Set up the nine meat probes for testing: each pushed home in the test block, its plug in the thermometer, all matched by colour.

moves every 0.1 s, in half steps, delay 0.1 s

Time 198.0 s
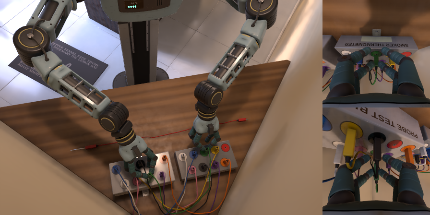C565 R500702282542571444579501561025t519479631i519521631m481511628r481489629e418645359 L552712308509588453598502522021t519519631i519481631m481489629r481511629e587636394

hold
hold
hold
hold
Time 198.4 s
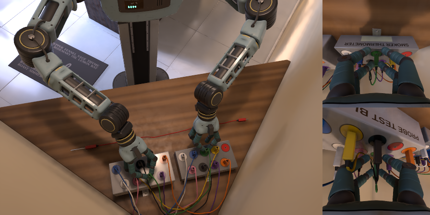C565 R500703282542572444579501561025t519479631i519521631m481511628r481489629e418646359 L552712308509588453598501522021t519519631i519481631m481489629r481511629e587637393

Rm500503501r500498501 L502504501m500515493r500484493
R500502500m500513503r500487503 L502502501m500505498r500495498
R499500502m500515504r500486503 L502500501t500501500i500499500m500499500r500501500
Rm500511502 Lt500504500i500496500m500497500r500503500
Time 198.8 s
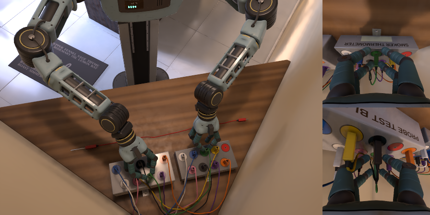C565 R500704282542572445579501561025t519479631i519521631m481517630r481483630e418646359 L552712308509588453598501522021t519519631i519481631m481488629r481512629e587637393

R501496503m500502500r500492501 L501498503t500503500i500498500
R501494503
R500484500t500499500m500497500r500496501 L499488502r500501500
R500472500 L500484500501500498500m500497501r500503501
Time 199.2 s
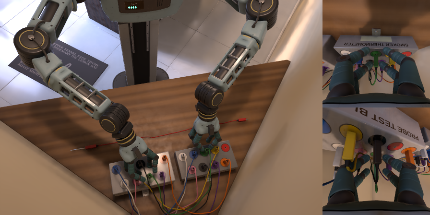C565 R500703282542572445579501561026t519479631i519521631m481523631r481476631e418645359 L552712308509588454598501522027t519522631i519479631m481486629r481514629e587636394

R503460499 L500480500m500495501r500505501
R503460499501500498500t500500499r500499500 L500480500r500505501
R502470501t500501500r500503499 L499484502m500496501r500504501
Rr500504499 Lm500497501
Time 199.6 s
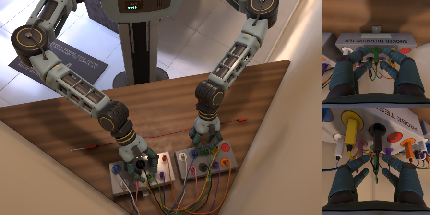C565 R500698281542572445579500561026t519478631i519521631m481521631r481475632e418643359 L552709308510588454598501522027t519522631i519479631m481482630r481519630e587635394

Lt500499500
Lr500501500
hold
Rt500505500i500495500m500494500r500505500 Lt500494500i500505500m500504500r500496500
hold
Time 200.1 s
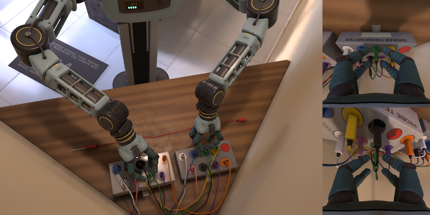C565 R500696281543572445579500561025t519479631i519521631m481521631r481478631e418643359 L552709307510588454598500522025t519521631i519479631m481480631r481520631e587635394

Rt500506500m500494500r500505500 Lt500494500m500504500r500496500
Rt500506500i500495500m500494500r500505500 Lt500494500i500505500m500504500r500496500
Rt500506500i500495500m500494500r500505500 Lt500494500i500505500m500504500r500496500
Rt500506500i500495500m500494500r500505500 Lt500494499i500505500m500504500r500496500
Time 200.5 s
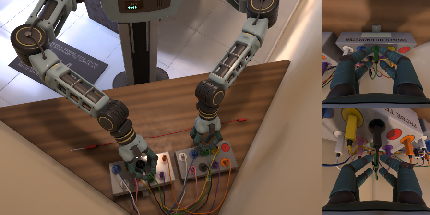C565 R500696281543572445579500561012t519487631i519515631m481513631r481484631e418643359 L552709308510588454598500522011t519512631i519485631m481485631r481515631e587635394

Rt500506500i500495500m500494500r500505500 Lt500494499i500505500m500504500r500496500
Rt500506500i500495500m500494500r500505500 Lt500495500i500505500m500504500r500496500
Ri500495500m500495500r500505500 Lt500496500i500505500m500504500r500496500
Rt500506500i500495500m500499499r500501500 Li500505500m500504500r500496500
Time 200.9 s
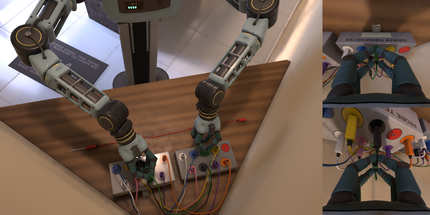C565 R500696281543572445579500561000t519494631i519509631m481508632r481489632e418643359 L552709308510588454598501522000t519506631i519491631m481489631r481511631e587635394

Ri500495500r500500499 Li500505500m500504500r500496500
Rt500505499i500494500r500500499 Lt500499500m500504500r500495500
Ri500492499 Lt500495500i500507499m500499500r500501500
Ri500495498m500498499r500502499 Li500507499m500499500
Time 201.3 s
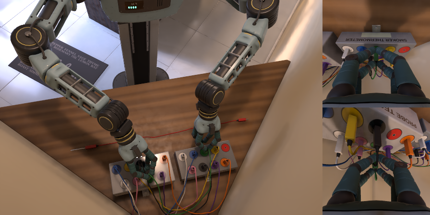C565 R500696281543572445579500561000t519496633i519509633m481508631r481488631e418643359 L552709308510588454598501522000t519506632i519493632m481492631r481508632e587635394

Rt500509496i500488494m500491496r500509497 Lt500494497i500510495m500509496r500491496
Rt500516491i500478487m500481490r500519491 Lt500487493i500521489m500520491r500480491
Rt500522487i500469480m500472483r500528484 Lt500480487i500531480m500529483r500471483
Rt500522486i500468479m500471482r500528483 Li500531480m500528483r500472483
R500494504 Lm500527483r500473483
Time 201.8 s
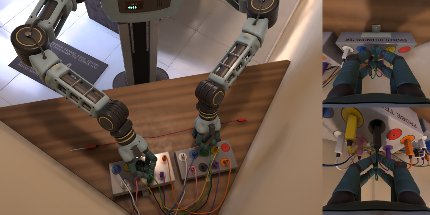C565 R500696281543572445579500561000t519497632i519507632m481507631r481491630e418643359 L552709308510588454598500522000t519504631i519494632m481494631r481506630e587635394

R500492504 Lt500480488i500532479m500528482r500472482
Li500532478r500471481
R499492502
hold
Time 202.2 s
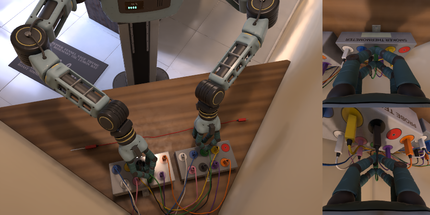C565 R500696281542572445579500561000t519498631i519507632m481507631r481491630e418643359 L552709307510588454598500522000t519503631i519494632m481494631r481505631e587635394

Lm500529481
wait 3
R500506504 L499502502
R500514504t500524484i500464474m500467477r500532479 L499504502t500477485i500536473m500533476r500467476
R500526504t500525483i500463472m500466475r500533477 L500510500t500476484i500537472m500534475r500466475
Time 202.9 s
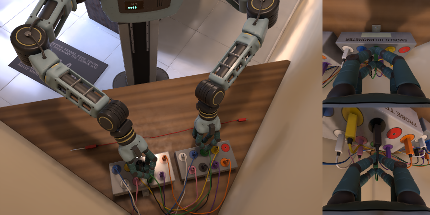C565 R500696281543572445579500561000t519498631i519507632m481507631r481491630e418643359 L552709307510588454598500522000t519503631i519494632m481494631r481505631e587635394

R499538502 L500516500i500537471
R500546500t500525483 L501522498503500499500
R500554500 L501528498
R501558498 L502532496
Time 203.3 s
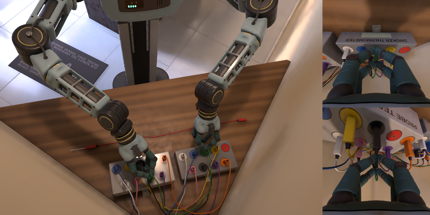C565 R501698281544570444579500561000t519498631i519507632m481506631r481491630e418644359 L552709308510588453598500522000t519503631i519494632m481494631r481505631e586636393

R500562496r500534477 L503534495
R502552496 L502528492
Re507500499
hold
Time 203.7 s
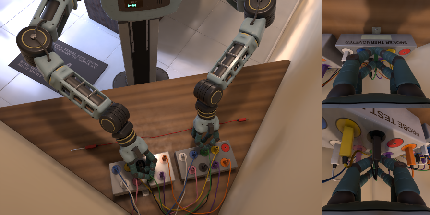C565 R501703281543570444579500561000t519498631i519507632m481506630r481491630e420647359 L552710308511587452598500522000t519503631i519494632m481494631r481505631e586637393

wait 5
R499526497
hold
Rr500534477
R499518497t500518488i500470479m500474483r500527483 L502520492t500483489i500530479m500527482r500473482e490502493
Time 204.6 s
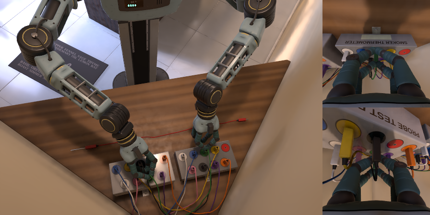C565 R501703281543570444579500561000t519498631i519507632m481506630r481491630e420646358 L552710308511587452598500522000t519503631i519494632m481494631r481505631e586637393

R499510497t500500496i500490492m500493495r500509495 L502510492t500500496i500509492m500507494r500493494
R499504497t500484499i500510498m500512500r500492500 L502504492t500515500i500489498m500489500r500512500
R498498499t500482500i500514500m500516501r500488501 L504496493t500516501i500485500m500484501r500516501
R494486508503500504500t500482501m500517502r500487502 L502482501m500481502r500518502
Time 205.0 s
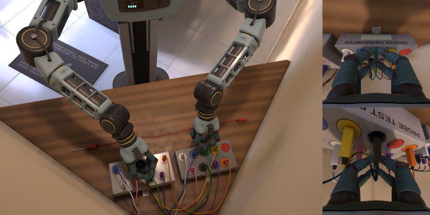C565 R501703281543572445579500561004t519490630i519510630m481510629r481488629e420645358 L552711308510588454598500522004t519511630i519491630m481492629r481508629e585636393

R485468521503498504500t500487501m500511501r500489501 L496464516504502500500i500491501m500488501
R471450539501496507500t500492500m500503500 L494442535506504496500m500496500r500504500
R462438550504494511500t500499500m500499500 L494428544510508494500m500501500r500499500
R452440552506488519500t500504500r500501500 L502426546517514488500
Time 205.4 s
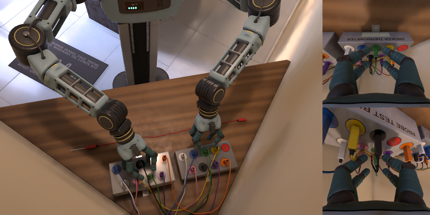C565 R498698284541573446579502562031t519474631i519520631m481523631r481476631e416642359 L552705310510589456598499520025t519520631i519479631m481477631r481523631e587633394

R445446548513482529500t500505500r500503500 L513432545523520485500
R444460541515478537500 L525446539530526481500
R445472533515478541500r500502500 L531460536532528480500
R450482529515476541500 L537472530535528479500
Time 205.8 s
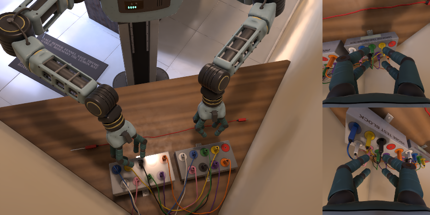C565 R489689292533582454572510569026t519478631i519521631m481521631r481478631e409636362 L554694317514593466599488508025t519521631i519479631m481479631r481521631e589627397

R452488525517476542500r500501500 L538480528536528478500
R453490523517476542500 L537482525536528478500
R453490521516478544500 L537482525534528477500
R455490522516476544500 L537482525533528479500
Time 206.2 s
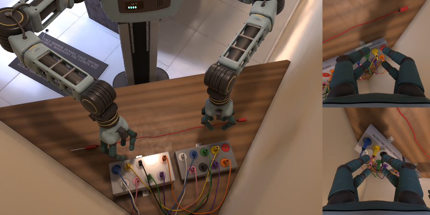C565 R480687296518592465558518579026t519478631i519521631m481521631r481479631e410632363 L561690322522596483596476488026t519521631i519479631m481479631r481521631e587625397

R455490522516476544500 L537482525533528479500
R457492523517476542500 L535484524533528479500
R458496521517478542500 L536484522533528479500
R458500521514478543500 L534486521533528479500
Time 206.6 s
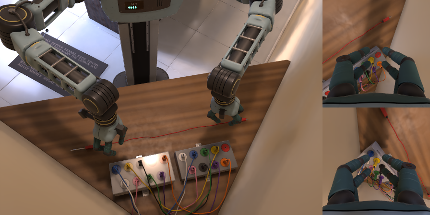C565 R472686300499597476541523588026t519478631i519521631m481521631r481479631e413629362 L567687326532595497589469467026t519521631i519479631m481479631r481521631e585624396

R459506520514476543500 L534488521533528479500
R461516521514476543500 L533492523533526479500
R463526520517476542500 L531498522534528477500
R465534521515478541500 L532508521534528477500
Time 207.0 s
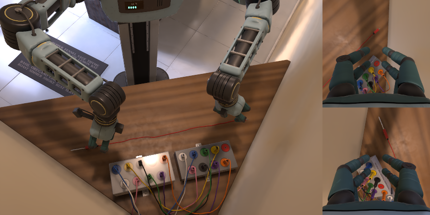C565 R465687303478596482523523595026t519478631i519521631m481521631r481479631e417627361 L573685329544589508578467446026t519521631i519479631m481479631r481521631e582623394

R466542519514478543500 L530518520533528479500
R466546519514478543500 L529526519531528478500
R466548519515476541500 L529532519531528478500
R466550519515476541500 L529538519533528479500
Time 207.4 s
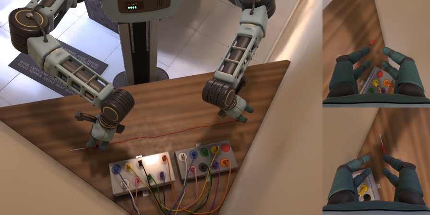C565 R458694306457589487505517598026t519478631i519521631m481521631r481479631e422629360 L579688332557580516563470428026t519521631i519479631m481479631r481521631e578625392

R466554519515478541500 L529540519533528479500
R464562518513478540500e538528490 L526544520533528479500
R460570513513480538500e536532491 L526546520533528479500
R460572509510484530500 L526548520533528479500
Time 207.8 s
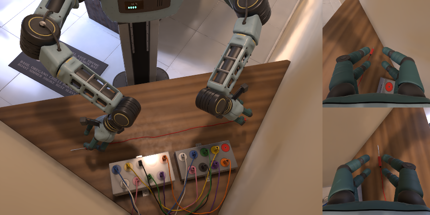C565 R452704308439578487489507599026t519478631i519521631m481521631r481479631e427633358 L584695335570568520546478414026t519521631i519479631m481479631r481521631e576629389

R462570504507488521500 L527548518533528479500
R470558501504492513500 L531556518530528479500
R479544498 L534566517528526480500
R487526500501498503500 L536570518523520485500e498556495
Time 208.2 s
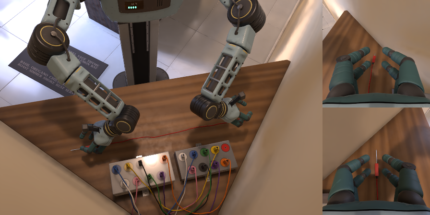C565 R446715309430570486481501598026t519478631i519521631m481521631r481479631e431639357 L589704338581555520529491405026t519521631i519479631m481479631r481521631e573634387

R493514501 L533568514517514488500e502562496
R496506503 L528556512510510494500e509554500
R499502502500500500500 L521542508506506496500e507546504
L513528506
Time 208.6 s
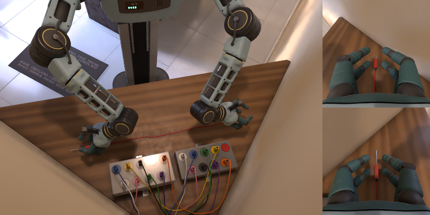C565 R445718308430570486481500598026t519479631i519521631m481521631r481479631e431641357 L595715339586547518521499402026t519521631i519479631m481479631r481521631e574644387

L507514504
hold
L501502503
hold
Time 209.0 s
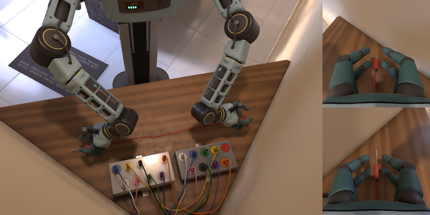C565 R444718308430570486481500598026t519479631i519521631m481521631r481479631e431641357 L596718340587547518520500402026t519521631i519479631m481479631r481521631e575647387

hold
R498508504t500502500i500495499m500496499r500504499 L501500503500504500500t500498499i500503499m500502499r500498499
R498516504500502500500t500511496i500481493m500482494r500518494 L501502503500506500500t500490497i500514496m500513496r500487496
R498524504t500505499i500491498m500492498r500508498 L500502504500508500500t500496499i500506499m500506499r500494499
R500524504t500513495i500480491m500480492r500520492 L500504504500506500500t500489496i500517494m500516494r500484494
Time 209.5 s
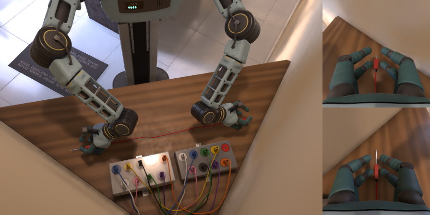C565 R444720308429570486481500598010t519485629i519511629m481512629r481488628e431642357 L596718340587547516518500402014t519515630i519485629m481485629r481515629e575647387

R500524504t500496502i500510503m500508503r500492503 L503504504500508500500t500504502i500494502m500495502r500505502
R500520504i500512504 L503504504m500493503
R499514502 L503508504498506499500r500510504
R499508502 L500512504t500503501e502516501
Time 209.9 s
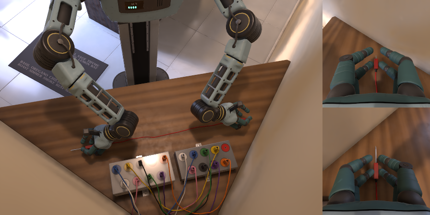C565 R444724309429570487482500598015t519483630i519514630m481515630r481485630e432644357 L597719340587547512514500401016t519517631i519484630m481484630r481515630e576646387

L501518503e503524504
L499518502e499526502
L499518502e496526500
L499518502
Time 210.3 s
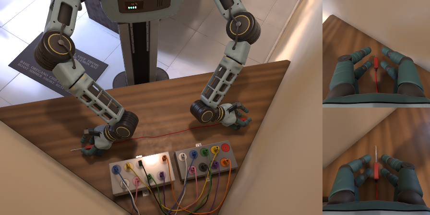C565 R444725309429570487482500598020t519482631i519518631m481518631r481482631e433645357 L597722340588547511513499401021t519518631i519481631m481482631r481519631e577649388

L499512502
L499508502
hold
hold
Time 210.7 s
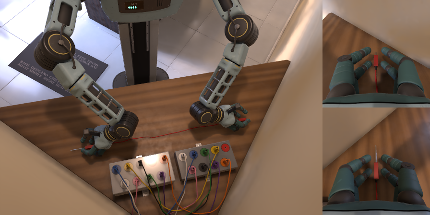C565 R444725309429570487481500598021t519482631i519519631m481518631r481482631e433645357 L597724340588547511513500401021t519518631i519481631m481482631r481519631e576652388

hold
Rm500492500r500508500
Rm500479491r500521491
Rm500479491r500521491
Rm500479489r500521489
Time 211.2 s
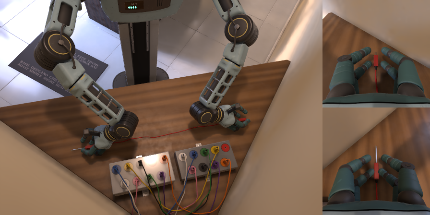C565 R444725309429570487481500598021t519482631i519519631m481512630r481488630e433645357 L597724340588547511513499401021t519518631i519481631m481482631r481519631e576652388

L500500504
hold
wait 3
Lm500517496r500483496
Lm500521491r500479491
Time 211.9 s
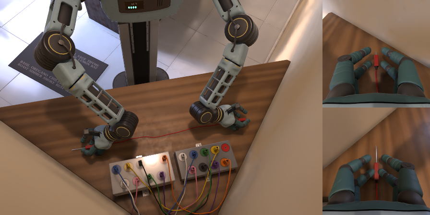C565 R444725309429570487481500598021t519482631i519519631m481511630r481489629e433645357 L597725340588547511513499401021t519518631i519481631m481482631r481518631e576652388

Lm500521490r500479490
Lm500521489r500479489
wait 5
R503484504496504494500 L497482501496494504500
R507466504493510487500 L494464499488488510500
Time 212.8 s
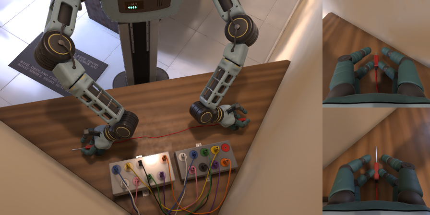C565 R444725309429570487482500598021t519482631i519519631m481511630r481489629e433645357 L597725340588547511513499401021t519518631i519481631m481489629r481511629e576652388

R511442505488516479500 L489440499480482517500
R513428506484520474500 L485428499474478521500
R515418505482522469500 L486418497471476521500
R517416506482524469500 L484414496470474523500
